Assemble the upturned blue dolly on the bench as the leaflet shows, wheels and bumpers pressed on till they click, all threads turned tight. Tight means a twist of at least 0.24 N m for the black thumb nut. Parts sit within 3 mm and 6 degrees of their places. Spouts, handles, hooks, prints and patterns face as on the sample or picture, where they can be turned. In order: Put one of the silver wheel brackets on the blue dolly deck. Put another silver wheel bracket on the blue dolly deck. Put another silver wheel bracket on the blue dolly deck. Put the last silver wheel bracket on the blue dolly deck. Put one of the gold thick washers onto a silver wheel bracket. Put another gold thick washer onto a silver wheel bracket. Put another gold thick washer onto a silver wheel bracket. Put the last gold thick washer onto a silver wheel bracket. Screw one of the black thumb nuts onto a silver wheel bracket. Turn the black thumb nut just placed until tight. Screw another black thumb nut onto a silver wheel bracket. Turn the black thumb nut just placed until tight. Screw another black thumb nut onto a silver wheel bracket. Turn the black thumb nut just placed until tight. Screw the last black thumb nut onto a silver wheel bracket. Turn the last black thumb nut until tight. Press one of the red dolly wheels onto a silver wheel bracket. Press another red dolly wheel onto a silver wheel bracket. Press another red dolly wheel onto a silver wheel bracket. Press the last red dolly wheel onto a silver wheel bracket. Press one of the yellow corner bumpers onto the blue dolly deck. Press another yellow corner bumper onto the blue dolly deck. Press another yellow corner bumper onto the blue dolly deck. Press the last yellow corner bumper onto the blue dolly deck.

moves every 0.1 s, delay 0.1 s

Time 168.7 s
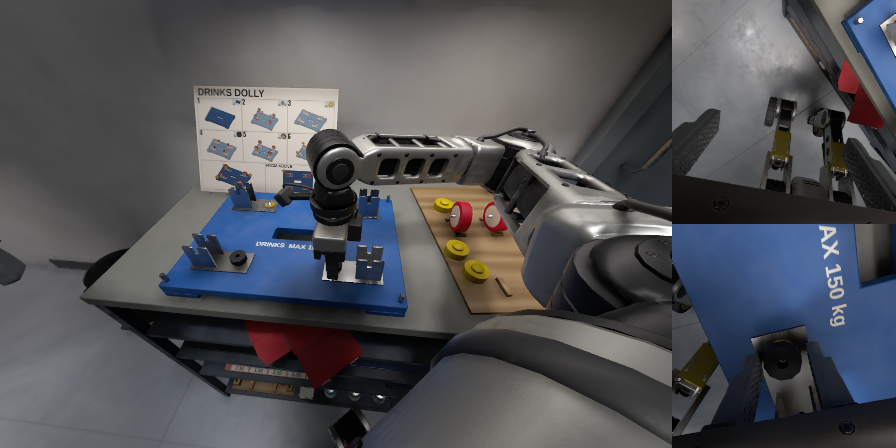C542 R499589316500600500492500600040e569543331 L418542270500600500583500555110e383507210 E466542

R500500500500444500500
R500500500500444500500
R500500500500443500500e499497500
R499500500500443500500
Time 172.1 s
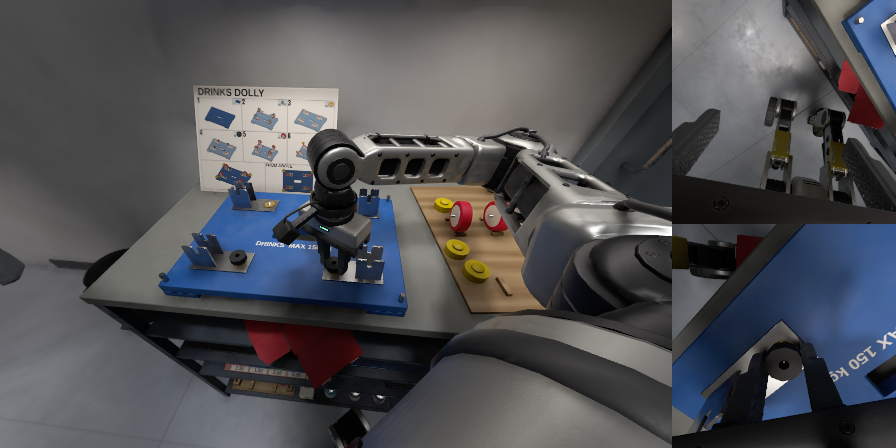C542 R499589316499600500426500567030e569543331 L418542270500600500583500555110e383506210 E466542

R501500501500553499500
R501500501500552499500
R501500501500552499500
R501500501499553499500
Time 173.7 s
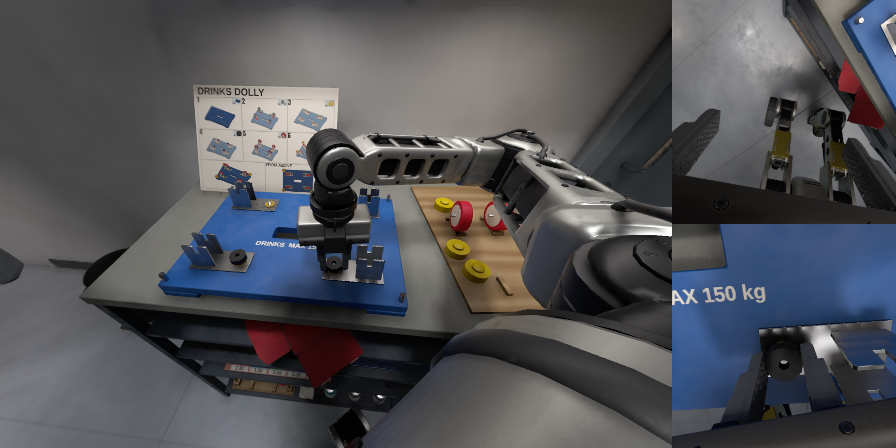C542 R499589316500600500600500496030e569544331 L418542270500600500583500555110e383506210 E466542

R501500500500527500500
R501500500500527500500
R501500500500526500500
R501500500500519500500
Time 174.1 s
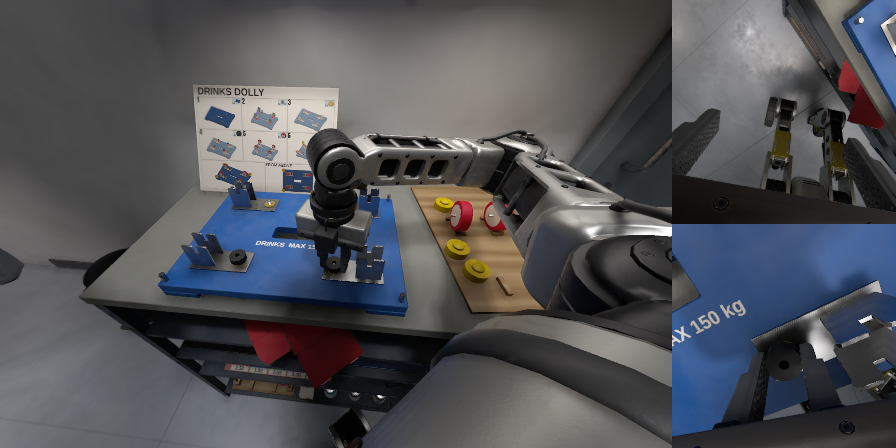C542 R499589316500600500591500459029e569544330 L418542270500600500583500555110e383506210 E466542

R501500500500513500500
R501500500500510500500
R501500500500510499500
R500500500500499500500
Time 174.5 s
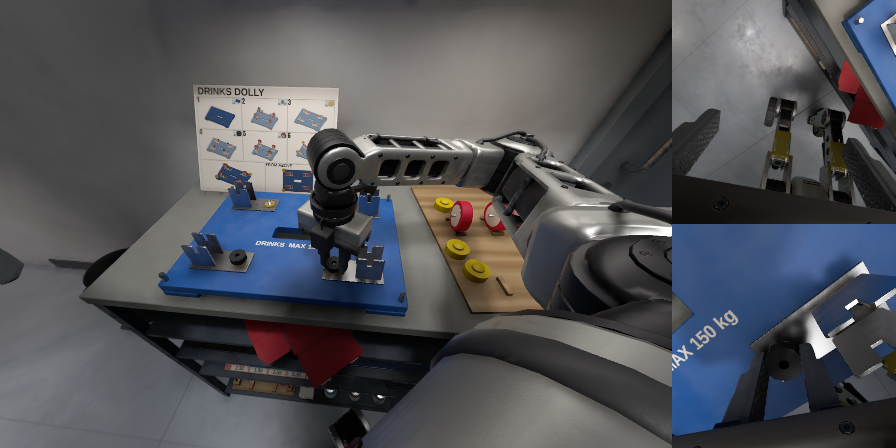C542 R499589316500600500584500446029e569545330 L418542270500600500583500555110e383506210 E466542

hold
hold
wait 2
R500500500500498500513
hold
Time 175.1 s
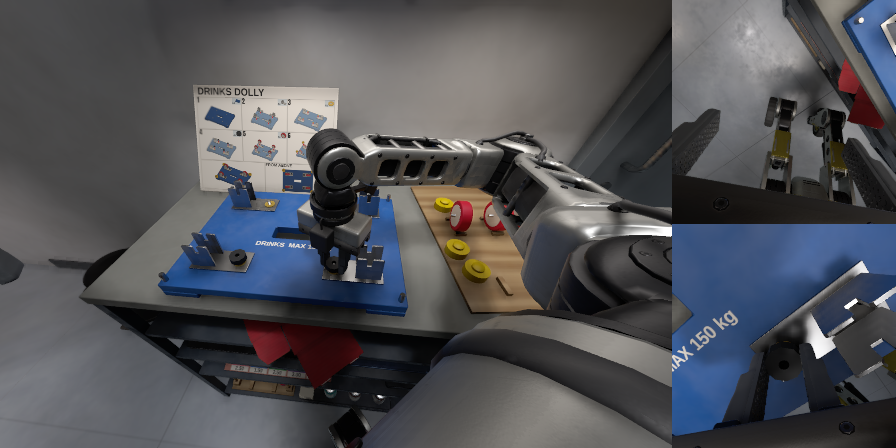C542 R499589316500600500585500448028e569545330 L418542270500600500583500555110e383506210 E466542

hold
hold
R500498500
R500487500500499500500
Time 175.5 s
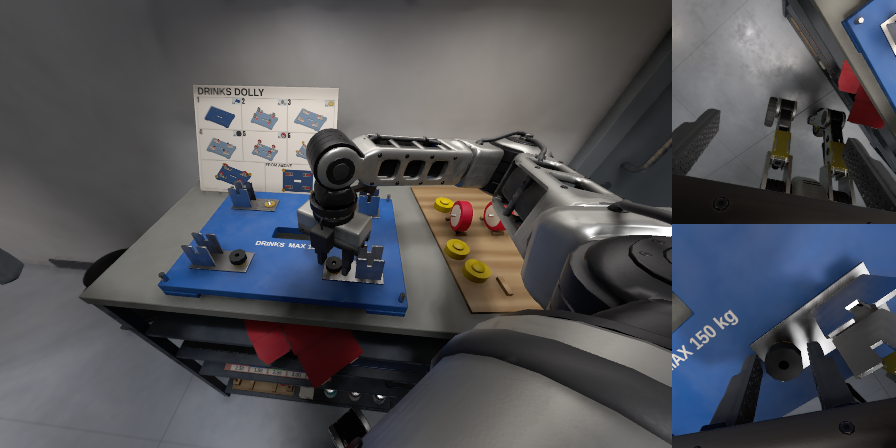C542 R499589316500600500586500449041e569545330 L418542270500600500583500555110e383506210 E466542

R500473500499498500500
R500459499498496500500
R503452499498494500500e497471503
R516458499498494499500e512472498
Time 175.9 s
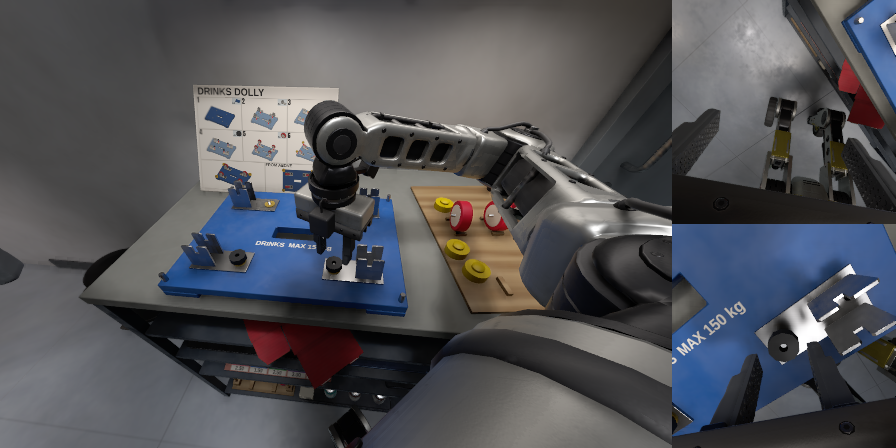C542 R499576316499600498588500453041e567537332 L418542270500600500583500555110e383506210 E466542

R532470498498494499500
R546484496497494500500
R553493495497494500500
R556498495497494499500
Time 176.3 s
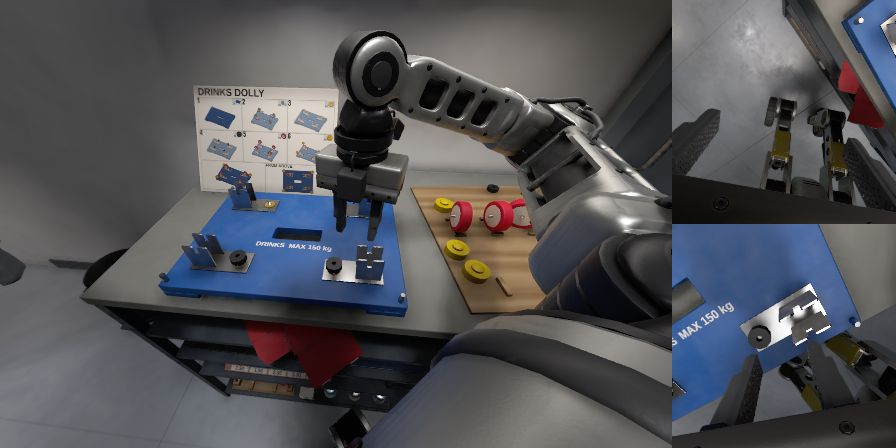C542 R514565314500600495592498461041e585533323 L418542270500600500583500555110e383507210 E466542

R557499495497493499500
R557500496497493500500
R557500496498494500500
R556501495498494499500
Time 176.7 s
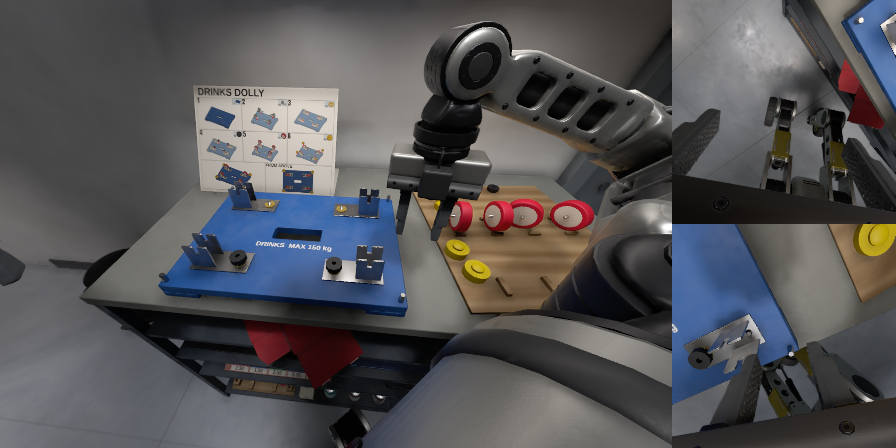C542 R535564313500600492595497470041e603531307 L418542270500600500583500555110e383507210 E466542

R556501495497494499500
R556502496497494500500e522487431
R557502496498493500500e513478430
R557503495498493500500e504472434
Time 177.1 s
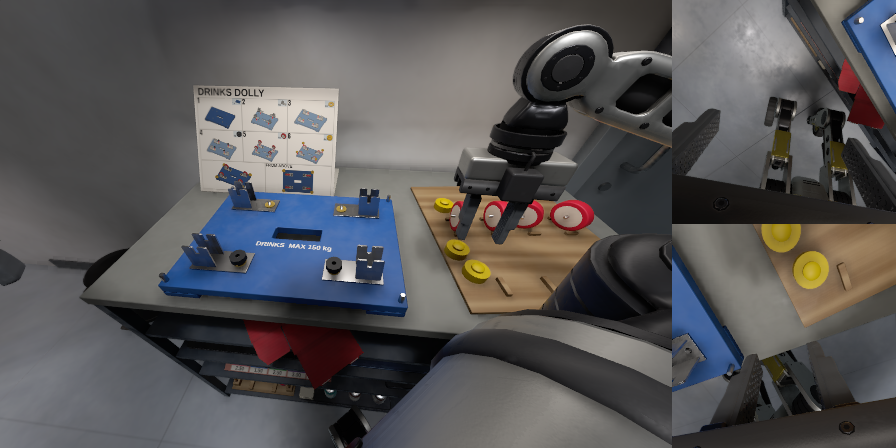C542 R559565310501599488597497478041e617527278 L418542270500600500583500555110e383506210 E466542

R556503495498493500500e496470444
R556504496498493500500
R557504496498493499500
R557505496497494500500
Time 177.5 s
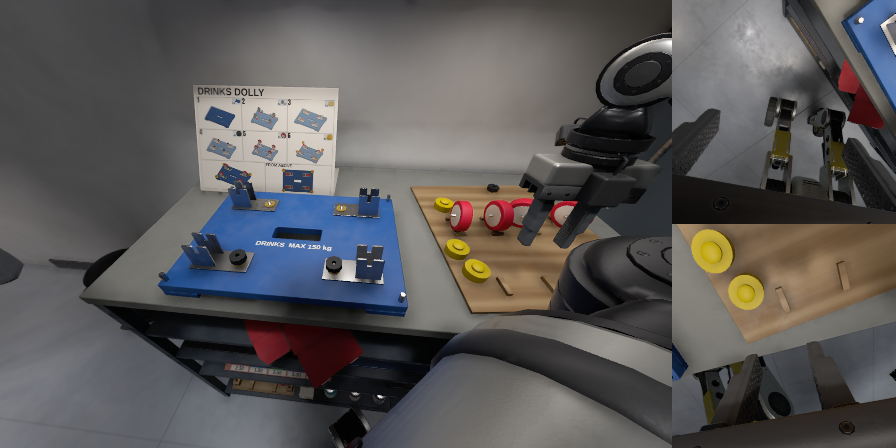C542 R586566308502599485599497489041e616517250 L418542270500600500583500555110e383506210 E466542

R556506496497494500500
R555508496497493500500
R555509496498493500500
R556510496498493500500e501507498
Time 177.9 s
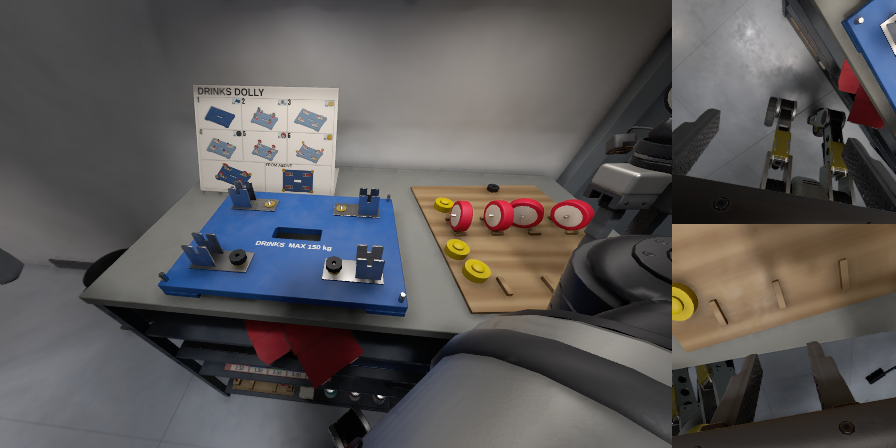C542 R607568306502598481600497497041e615517245 L418542270500600500583500555110e383506210 E466542

R555512496497493500500
R554515497497493500500
R553517498498494500500
R549522498498494500500
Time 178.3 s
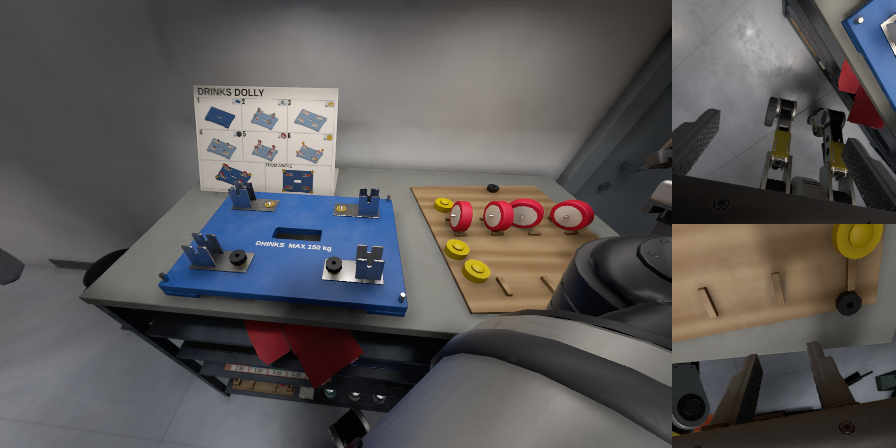C542 R633574303503597477600498507041e616520246 L418542270500600500583500555110e383506210 E466542

R544526498497493500500
R530527499498494500500
R516525501499496500500
R506515502
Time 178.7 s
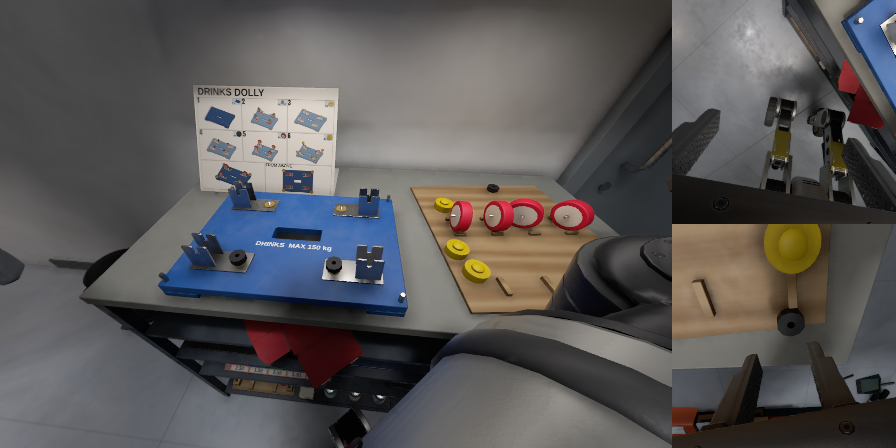C542 R649585302504597474599500515041e617523251 L418542270500600500583500555110e383506210 E466542

hold
hold
hold
hold
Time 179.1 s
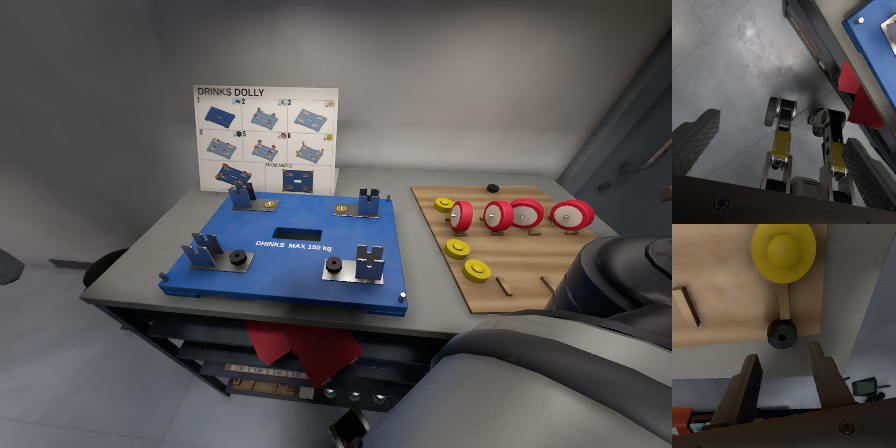C542 R650587302505597474599500516041e618524252 L418542270500600500583500555110e383506210 E466542

hold
R499501501
hold
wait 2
R501510500
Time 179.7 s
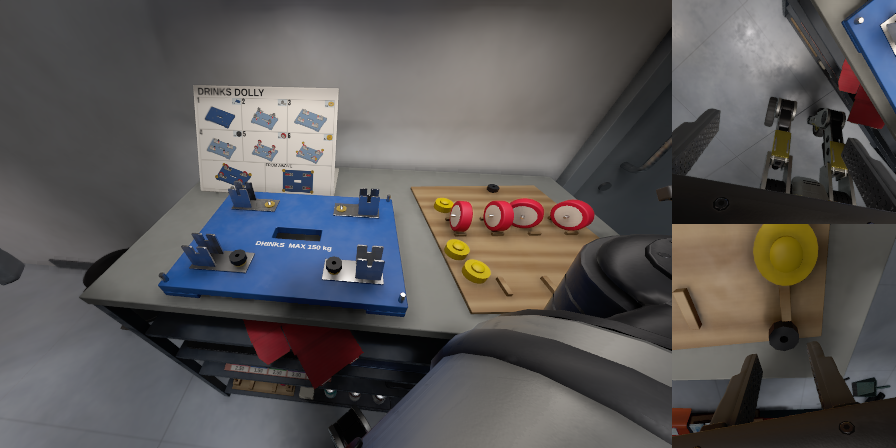C542 R650587302505597474599500516041e618524252 L418542270500600500583500555110e383506210 E466542

R501521499
R501524499
R500521499
R500512500
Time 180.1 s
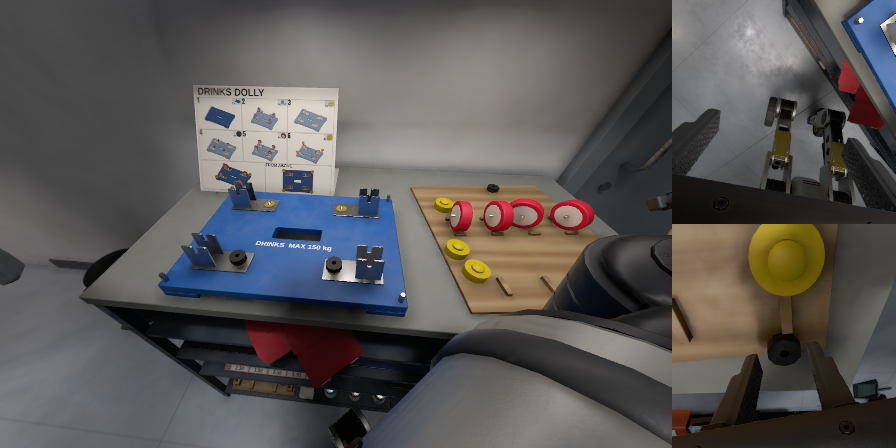C542 R650595302505597474599500516041e618527252 L418542270500600500583500555110e383506210 E466542

R500504500
hold
R500500500500500501460
R500500500500500501460
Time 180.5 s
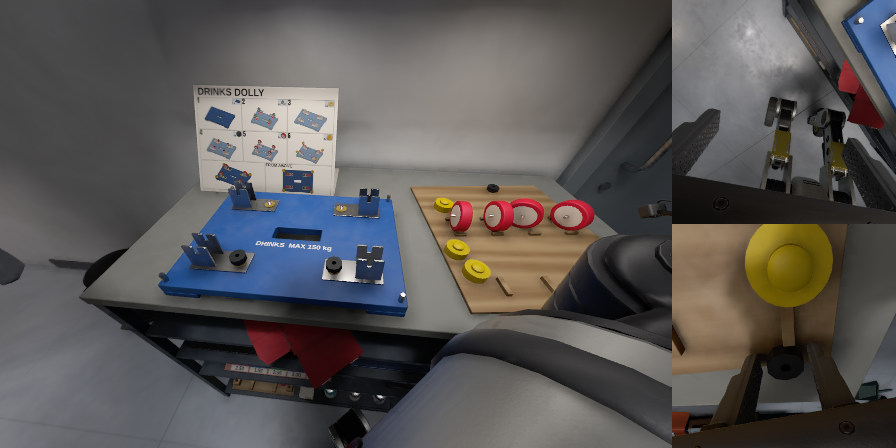C542 R650597302505597474599500516041e618527253 L418542270500600500583500555110e383506210 E466542

R500500500500500500469
hold
hold
hold
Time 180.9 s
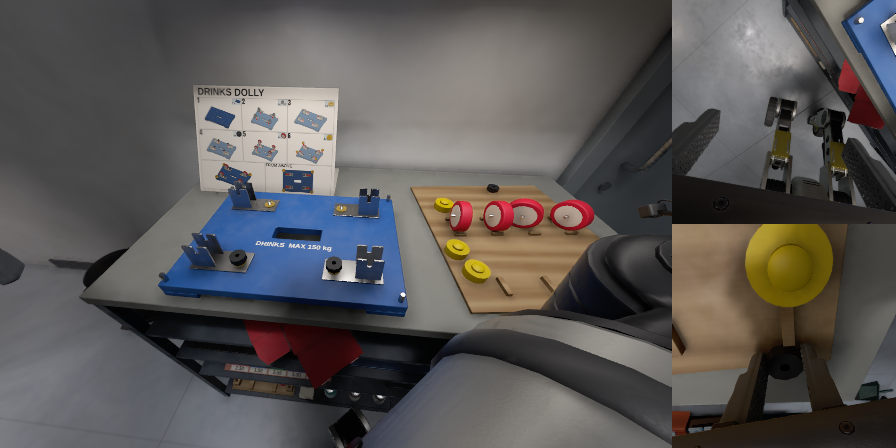C542 R650597302504597474599500516031e618527253 L418542270500600500583500555110e383506210 E466542

hold
hold
R501500499
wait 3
R499487500500498500500
R495474502501495501500
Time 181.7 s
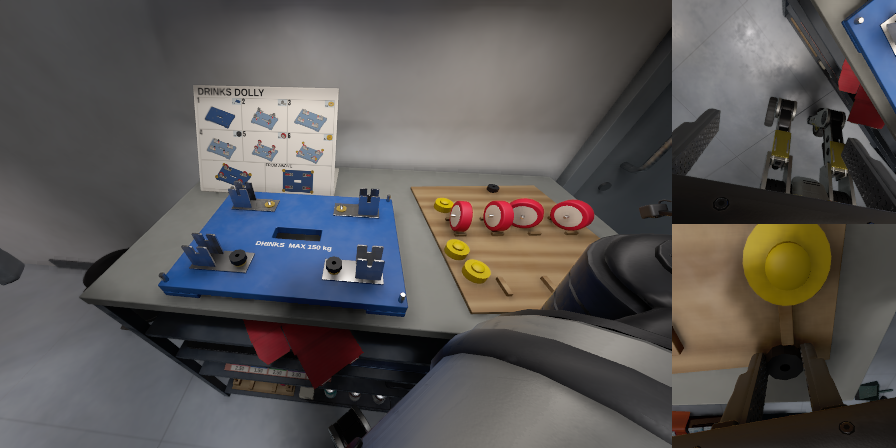C542 R651597302504597474599500516031e618527252 L418542270500600500583500555110e383506210 E466542

R484466506502490502500e498491491
R473464511502485503500
R463468514502483503500
R456474516502482503500
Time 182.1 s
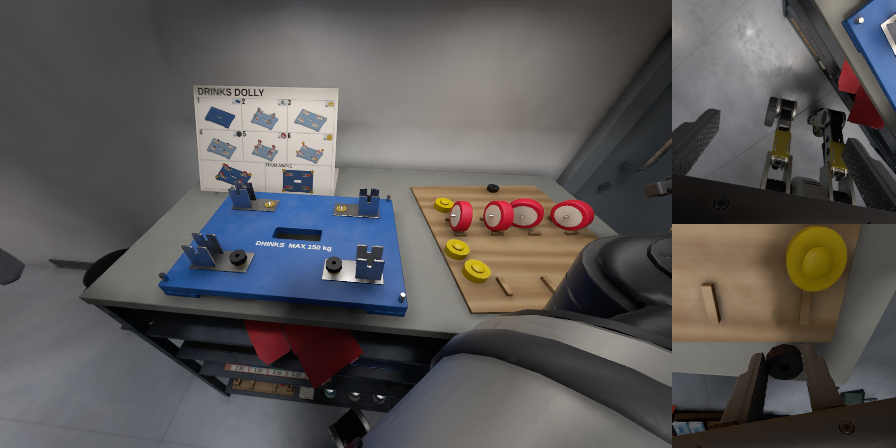C542 R644584305505597478595502530031e617523249 L418542270500600500583500555110e383506210 E466542

R453479517502482502500
R452483518502482502500
R450486519502482503500
R450488519502482503500e502503515
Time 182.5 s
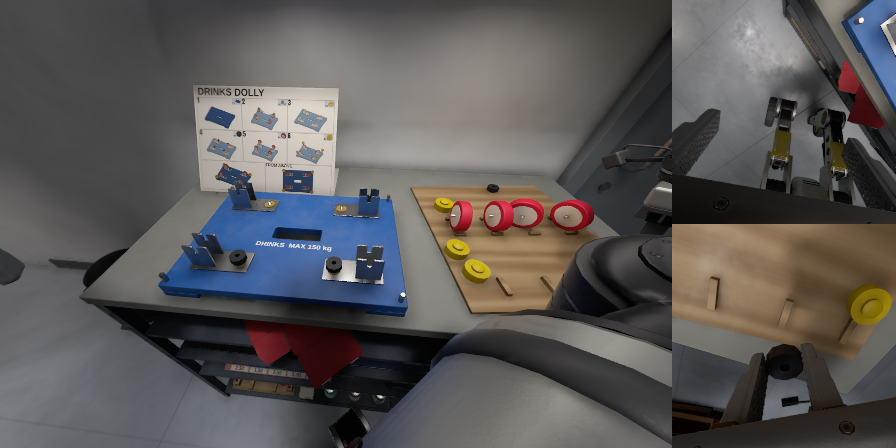C542 R622574313509598483582503557031e617520251 L418542270500600500583500555110e383506210 E466542

R450489519502482502500e501497520
R449491519502482501500e500491523
R449492519502482501500e500492526
R449493519502482501500e498491531
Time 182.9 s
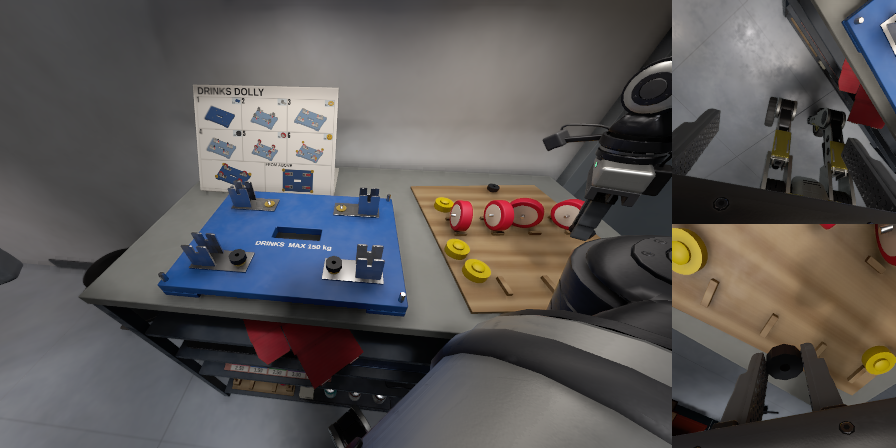C542 R601569321511599488564502577031e617518260 L418542270500600500583500555110e383506210 E466542

R449494520502482501500e497494535
R449496520502482501500e496504541
R449496519501482501500
R449496519501482500500
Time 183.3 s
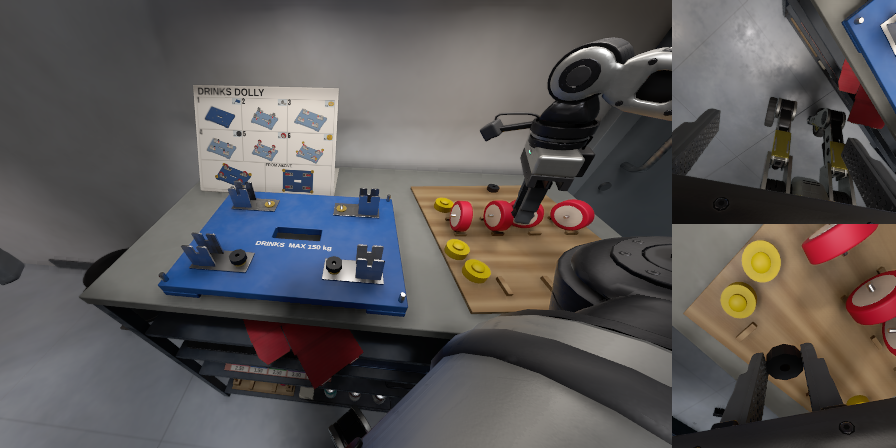C542 R579567330512599494541500591031e615519278 L418542270500600500583500555110e383506210 E466542

R449497519502482499500
R451498519502482499500
R461498515501486500500
R472499511500490500500
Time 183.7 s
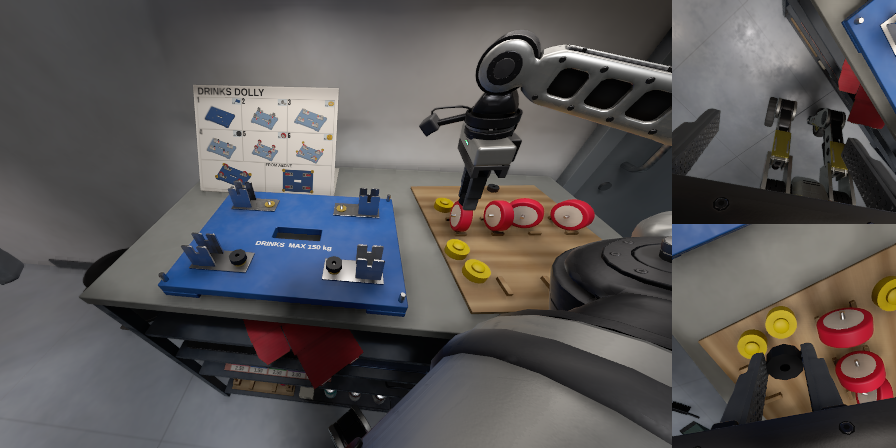C542 R560565337514599499518498598031e610526296 L418542270500600500583500555110e383506210 E466542

R478499508501492500500
R478500508501492500500
R472500510501490499500e478508526 Le500500499
R461500515501486498500e469502534
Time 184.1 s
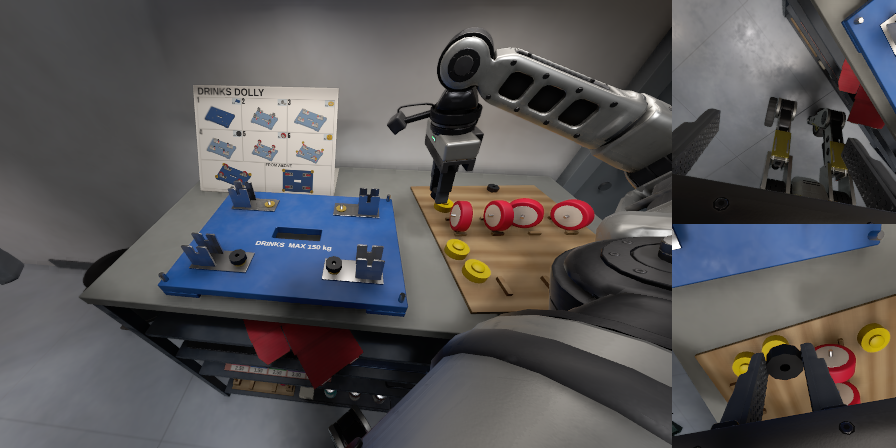C542 R548565341514599502503498600031e600534310 L418542270500600500583500555110e383506210 E466542

R449499520501482497500e458497539 Le501498500
R446501520501481497500e454497535
R449502519501482498500e456494529 Le501500500
R449503519501482498500e456487524 Le500500500
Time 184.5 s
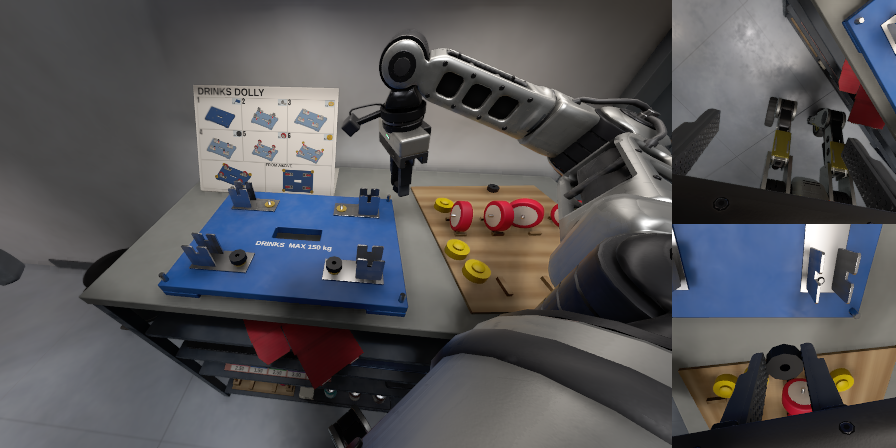C542 R528565349517598506478497598031e582532325 L418542270500600500583500555110e383506209 E466542

R449506519501482498500e457481519
R449509519501481498500e455485516
R459518516501482497500e464494511
R477534509500483497500
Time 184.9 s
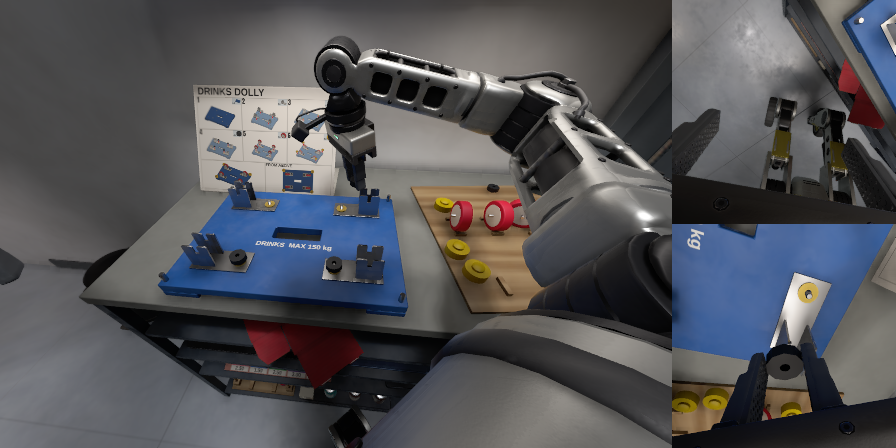C542 R506568357519597512453498588031e563526333 L418542270500600500583500555110e383506210 E466542

R493541503500486498500
R500535500500490499500
R501521500500495499500
R500509500
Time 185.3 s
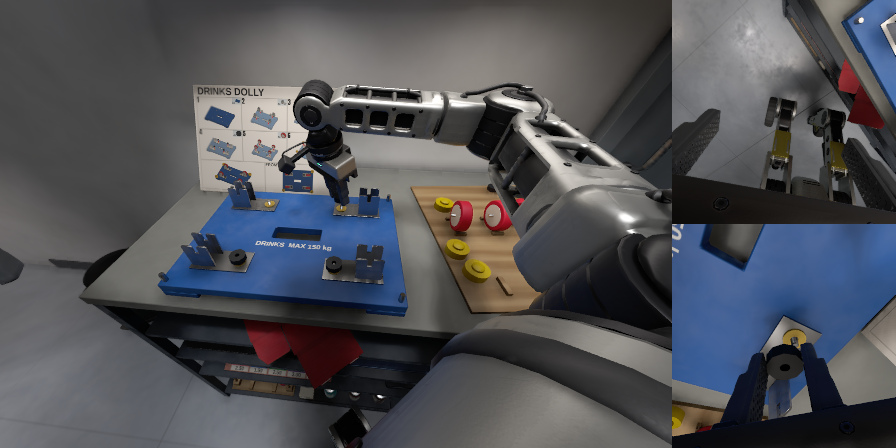C542 R503581359520597516438500579031e562530333 L418542270500600500583500555110e383506210 E466542

R500502500
hold
hold
R500500501
R501500503
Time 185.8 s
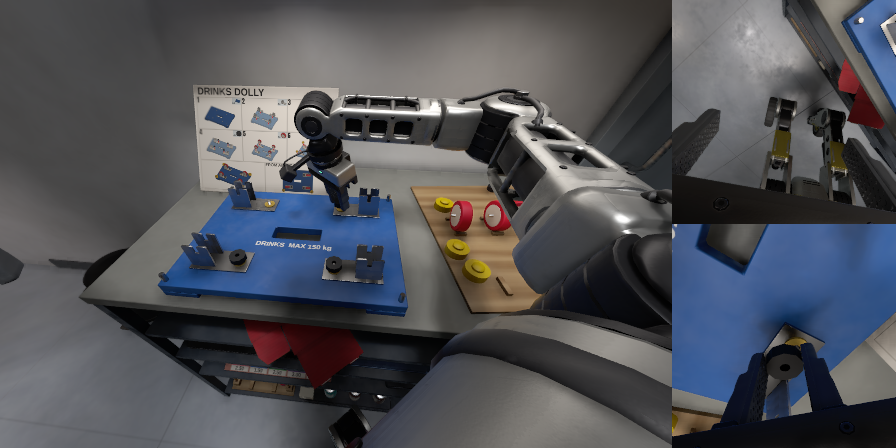C542 R503584359520597516437500578031e562531333 L418542270500600500583500555110e383506210 E466542

R501500504
R501500505
R501500505500499500500
R501500505
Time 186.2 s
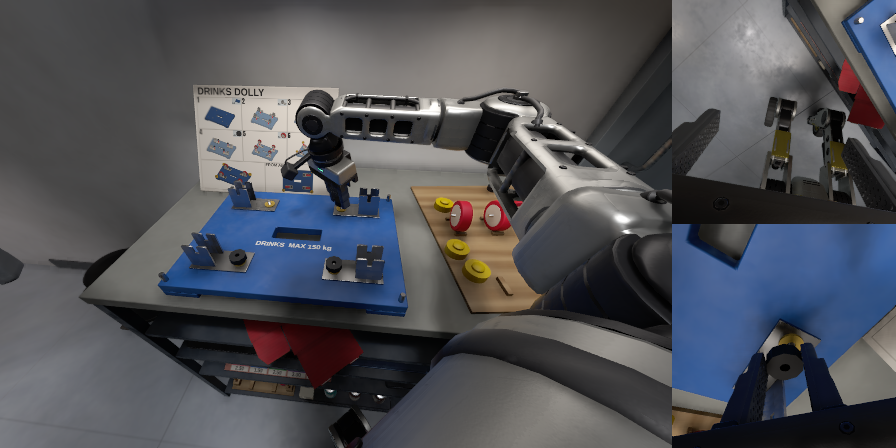C542 R503584361520597516437500578031e562531333 L418542270500600500583500555110e383506210 E466542

R502500504
R502500504
R501501504
R500503502
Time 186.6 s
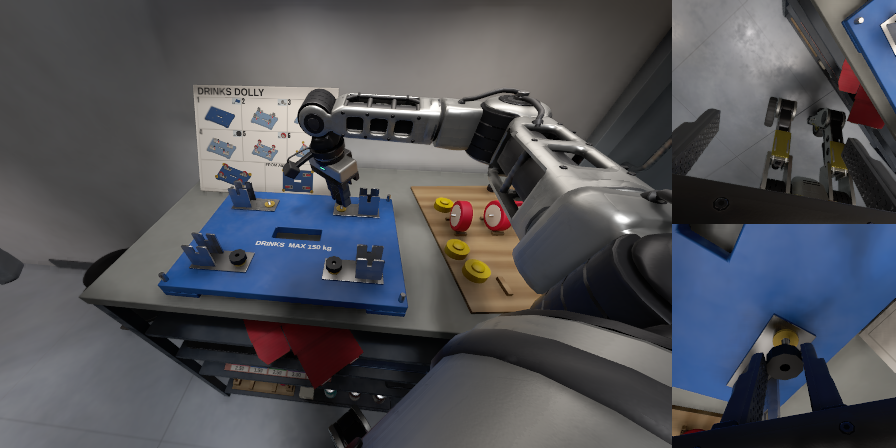C542 R504584363520597516437500577031e562531333 L418542270500600500583500555110e383506210 E466542

R500504500
R500504500
R500504500
R500504500
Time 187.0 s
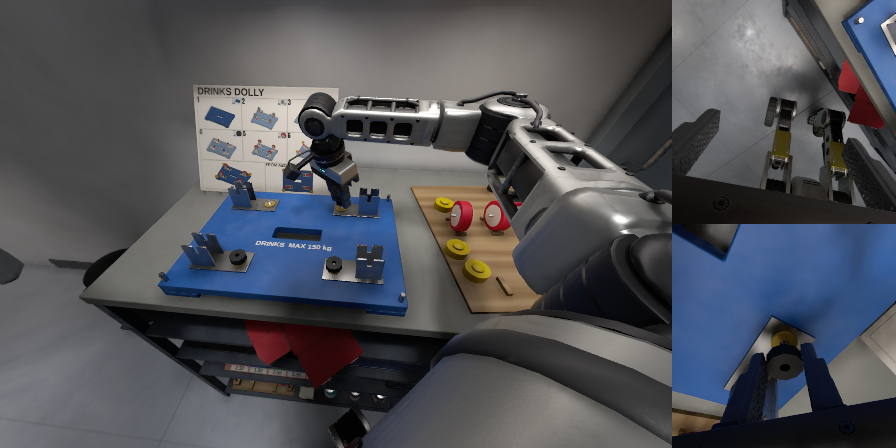C542 R504585363520597516437500577031e562532333 L418542270500600500583500555110e383506210 E466542

R500504500
R500505500
R500504500
hold
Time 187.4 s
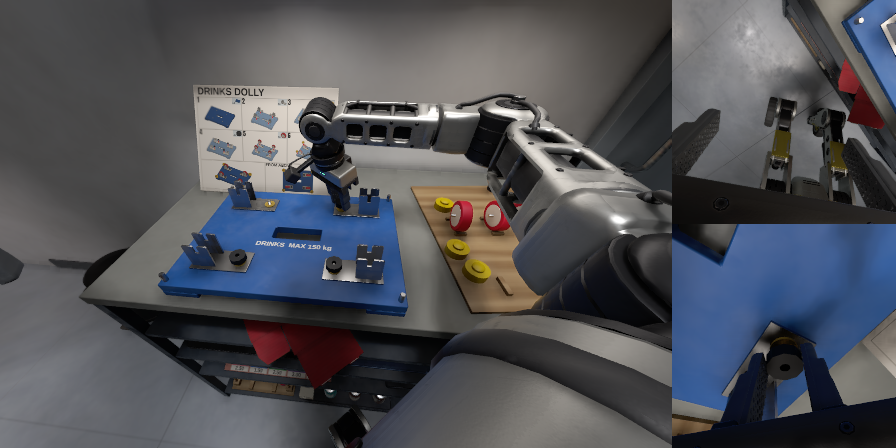C542 R504587363520597517437500577031e562533333 L418542270500600500583500555110e383506210 E466542

hold
R500500500500500500500
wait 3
R500500500500500500510
hold
hold
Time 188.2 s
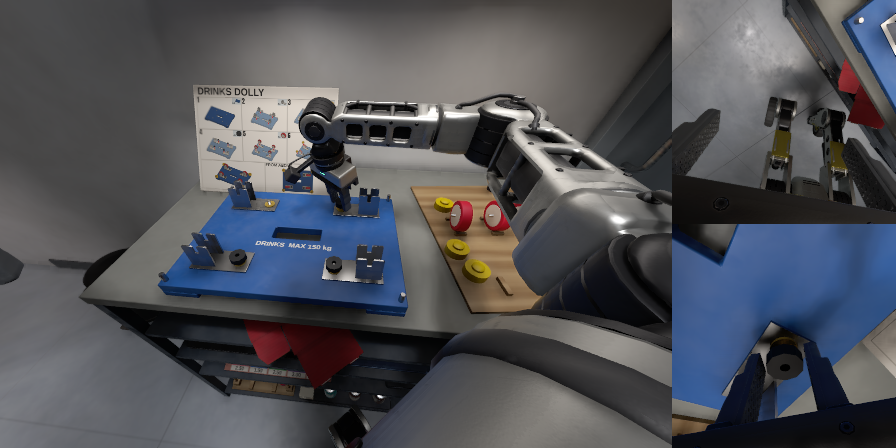C542 R504587363520597517437500577041e562533333 L418542270500600500583500555110e383506210 E466542

hold
hold
R500501500497496502500
R501501500493490505500
R501501500490486507500
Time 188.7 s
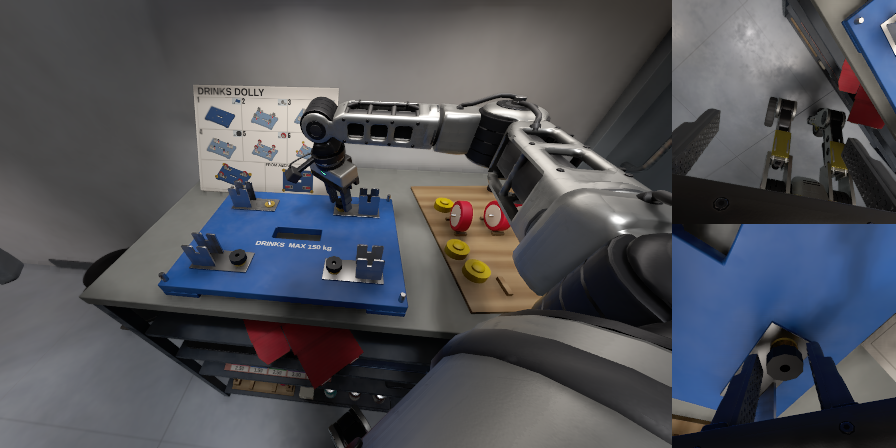C542 R504587363516598513432501573041e564533333 L418542270500600500583500555110e383506210 E466542

R500500500490484507500
R500499500491484508500
R500499500492484508500
R501499500494479506500
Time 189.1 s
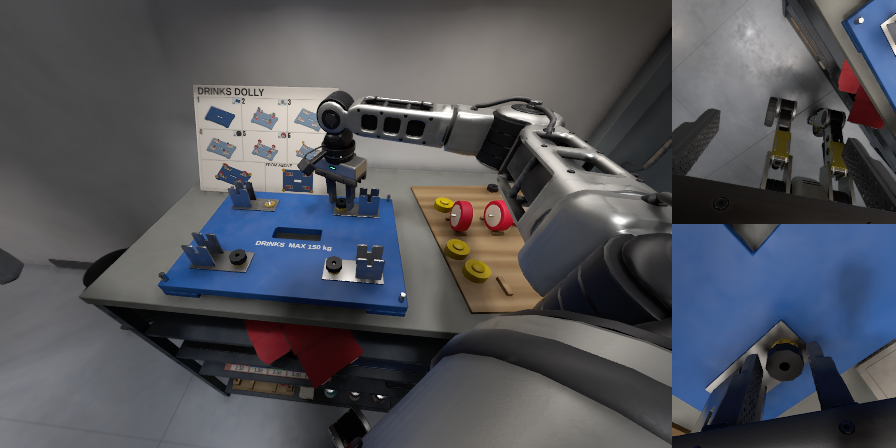C542 R504587363503600502416501555041e568534332 L418542270500600500583500555110e383506210 E466542

R500500500497472503500
R500500500500468501500
R500500500501467500500
R500500500500476500500
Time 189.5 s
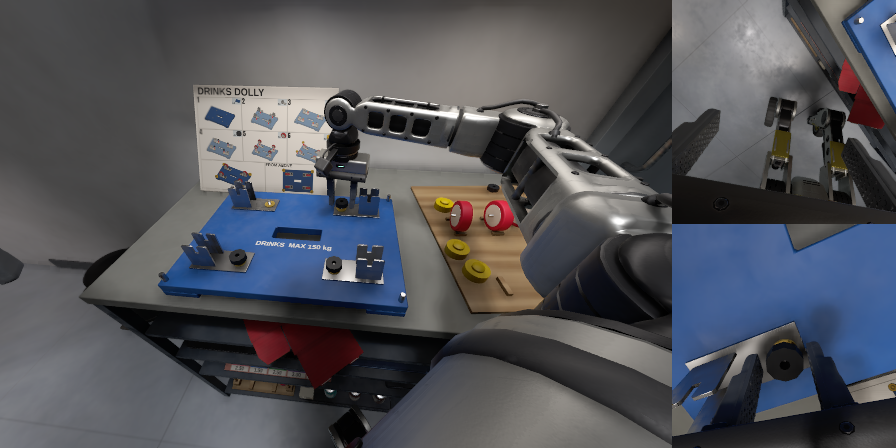C542 R504587363500600500401500514041e569535331 L418542270500600500583500555110e383506210 E466542

R500500500500489500500
hold
R500500500500500500460
hold
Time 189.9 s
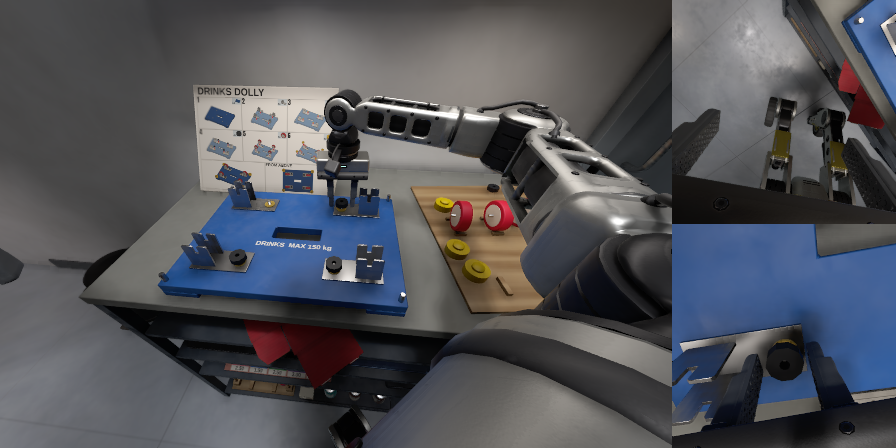C542 R504587363500600500400500504035e569535331 L418542270500600500583500555110e383506210 E466542

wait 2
R500500500500501500500
R500500500500516500500e499496501
R500500501500536500500
R500500501500548500500
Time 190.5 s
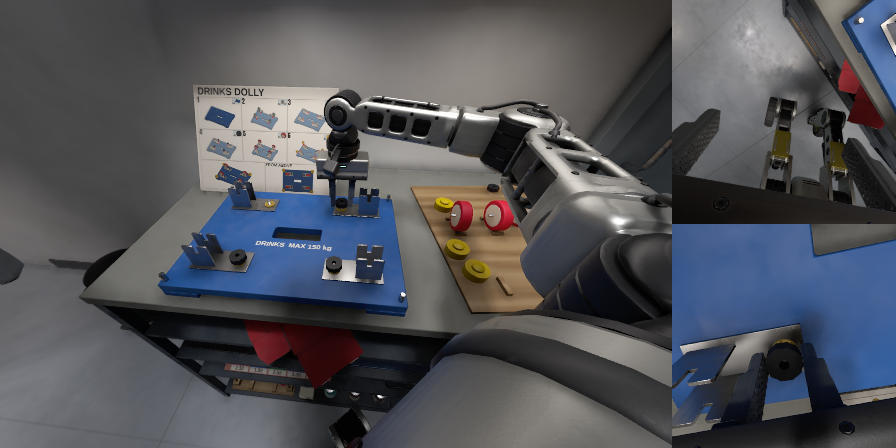C542 R504587363500600500402500520030e569534331 L418542270500600500583500555110e383506210 E466542

R501500501500552500500
R501500501500553500500
R501500501500553500500e501497500
R501500500500553500500
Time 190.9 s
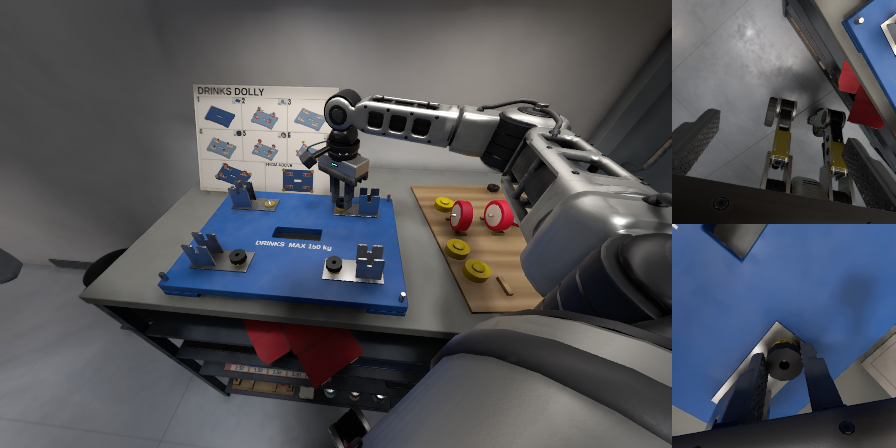C542 R504587363500600500442500582030e569534331 L418541270500600500583500555110e383506210 E466542

R501500500500553500500
R502500500499552500500
R502500500499552500500
R502500500500553500500e501498500
